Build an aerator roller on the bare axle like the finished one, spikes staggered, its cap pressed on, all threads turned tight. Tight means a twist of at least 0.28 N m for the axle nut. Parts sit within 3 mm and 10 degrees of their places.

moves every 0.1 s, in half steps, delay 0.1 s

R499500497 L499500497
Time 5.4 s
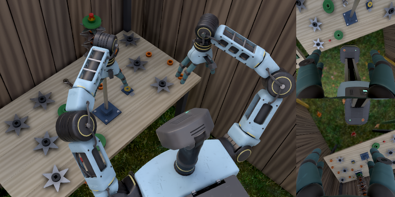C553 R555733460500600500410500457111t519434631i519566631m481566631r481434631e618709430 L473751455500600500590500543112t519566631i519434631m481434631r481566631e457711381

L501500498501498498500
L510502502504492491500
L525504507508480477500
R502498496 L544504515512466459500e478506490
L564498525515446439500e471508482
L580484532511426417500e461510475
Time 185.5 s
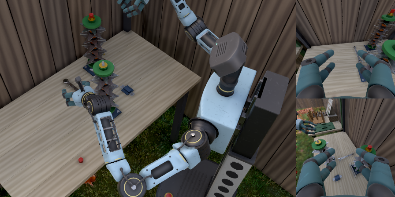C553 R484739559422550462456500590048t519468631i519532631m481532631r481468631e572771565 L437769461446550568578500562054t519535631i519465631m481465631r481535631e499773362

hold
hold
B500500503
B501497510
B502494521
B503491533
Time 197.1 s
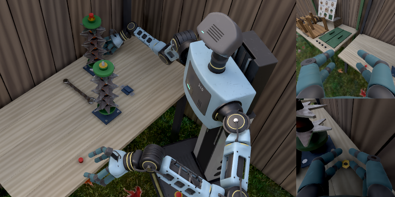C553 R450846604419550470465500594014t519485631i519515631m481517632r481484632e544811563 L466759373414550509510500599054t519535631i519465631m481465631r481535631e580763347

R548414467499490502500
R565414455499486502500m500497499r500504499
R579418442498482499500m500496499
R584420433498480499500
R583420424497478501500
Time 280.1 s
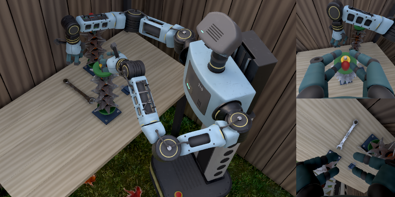C553 R428797530500600500510500599028t519478609i519522609m481522609r481478609e495758562 L469753492449550570581500558017t519516631i519484631m481483631r481517631e528758392

L475510541m500507498
L475510539
L481510531
L490506517
hold
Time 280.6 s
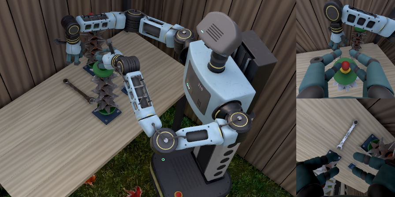C553 R427797530500600500510500599028t519478609i519522609m481522609r481478609e495758562 L464755499450550570581500558017t519516631i519483631m481483631r481517631e526758399

hold
Lr500493498
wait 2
L503502499
L503504499
L503508499
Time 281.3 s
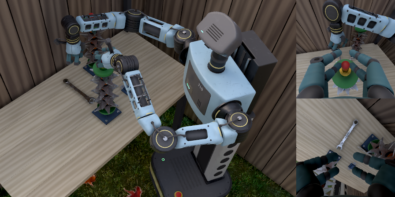C553 R428797530500600500510500599028t519478609i519522609m481522609r481478609e495758562 L463756500449550570581500558017t519516631i519483631m481483631r481517631e526758400

L503510499
L503512497
L503512497
L503512497
Lt500505500i500495500m500502498r500498499
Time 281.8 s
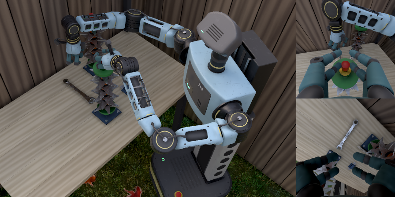C553 R428797530500600500510500599028t519478609i519522609m481522609r481478609e495758562 L463758500449550570581500558017t519516631i519484631m481483631r481517631e526759400

L503504499m500501498r500499499
Lm500501498r500500499
Lm500500498r500500499
Lm500500499r500501499
Lr500501500
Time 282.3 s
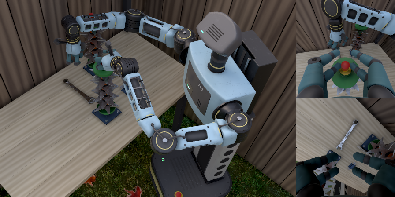C553 R428797530500600500510500599028t519478609i519522609m481522609r481478609e495758562 L463759500449550570581500558026t519521631i519479631m481482630r481518630e526760399

Lm500499500r500502500
Lm500499501r500502501
Lm500498501r500503501
hold
Lm500498501
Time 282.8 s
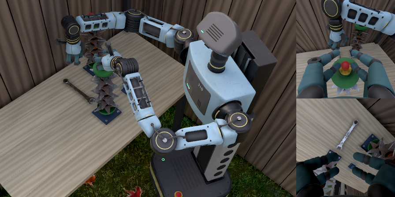C553 R428797530500600500510500599028t519478609i519522609m481522609r481478609e495758562 L463759500449550570581500558027t519521631i519479631m481480630r481521631e526760400

L503494499
L503484499e498488504
L504474500e498484505
L505470498e498482505
L505474498e498484505
L503482499e499486502
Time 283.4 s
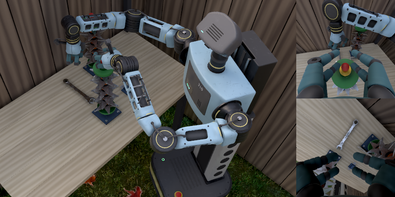C553 R428797530500600500510500599028t519478609i519522609m481522609r481478609e495758562 L463756500450550570581500558027t519521631i519479631m481479631r481521631e526758400

Le500492500
L503496499
Lt500495500i500504500m500505500r500495500
hold
Lt500495500i500504500r500495500
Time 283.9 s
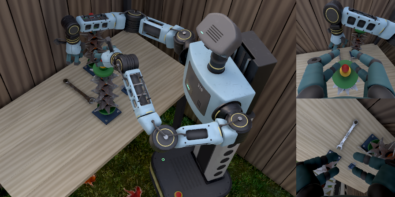C553 R427797530500600500510500599028t519478609i519522609m481522609r481478609e495759562 L463754500449550570581500558025t519520631i519479631m481479631r481521631e526756400

Lt500495500i500504500m500505500r500495500
R503498499 Li500504500m500504500r500495500
Li500504500m500504500
Lt500498499i500503499m500503499r500496499
Lt500493497i500509496m500510496r500490496
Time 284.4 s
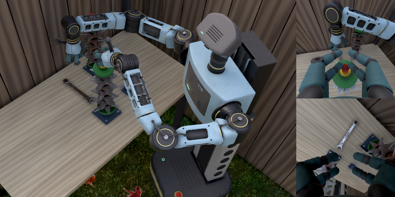C553 R427797530500600500510500599028t519478609i519522609m481522609r481478609e495759562 L463754500449550570581500558011t519513631i519486631m481487631r481513631e526756400

Lt500499500i500501500m500501500r500500501
Lt500501501i500500501m500499501r500502501
L503500499m500496502
L503504499
L503510499
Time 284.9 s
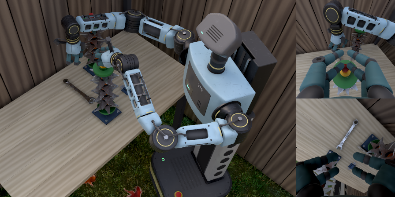C553 R427797530500600500510500599028t519478609i519522609m481522609r481478609e495759562 L463754500449550570581500558008t519512631i519488630m481489630r481511631e526756400

L503514497
L503518497
L503520497
L503520499
L503522499
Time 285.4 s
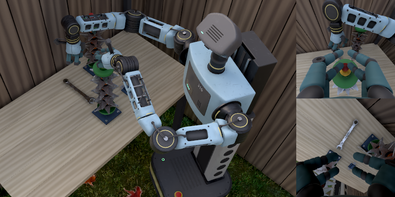C553 R428797530500600500510500599028t519478609i519522609m481522609r481478609e495759562 L463756500449550570581500558009t519512631i519487631m481488631r481512631e526757399

L500522500
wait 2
L500520500
Lm500501501
hold
Lm500502501
hold
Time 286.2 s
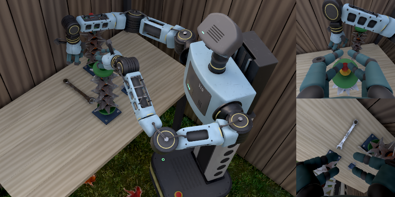C553 R428797530500600500510500599028t519478609i519522609m481522609r481478609e495759562 L463756500449549570581501558009t519512631i519487631m481487631r481513631e526758399

L500518500
L502510501
L502500501
L502488501
L502480501t500506500i500494500m500496500r500506500
L503480499t500510500i500490500m500490500r500511500
Li500491500m500489500r500509500
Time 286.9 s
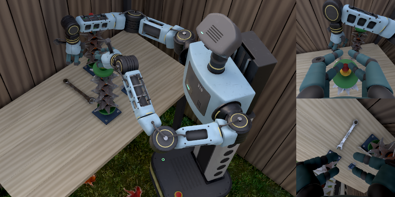C553 R427797530500600500510500599028t519478609i519522609m481522609r481478609e495759562 L463755500449550570581500558017t519517631i519483631m481484632r481517631e526757400

L505492498m500493500
hold
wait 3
L504500500r500499500
L503510499
L503518499
